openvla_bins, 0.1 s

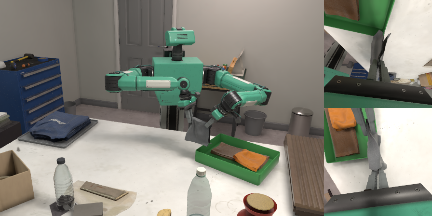R 157 68 1671, 21 96 18, -60 28 -75, 7. L 247 89 1612, -49 62 61, -59 27 -76, 7. Base. Camera 1687, 2 -94 -35

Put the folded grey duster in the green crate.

137 129 128 128 128 128 18 137 129 128 128 128 129 18 128 128 128
